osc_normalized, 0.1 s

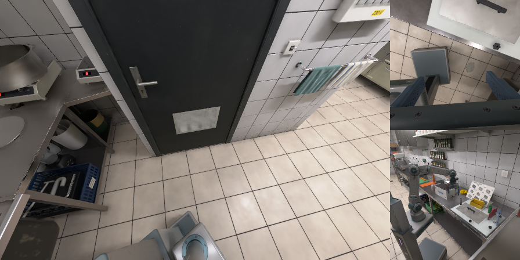R 321 -330 349, 0 0 -100, 0 -100 0, 110. Base. Head 143 54. Camera -135 194 706, -47 35 -81, 60 80 0

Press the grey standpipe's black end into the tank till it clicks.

[0.000, 0.000, 0.000, 0.000, 0.000, 0.000, -1.00, 0.166, -0.003, -0.069, 0.000, 0.000]
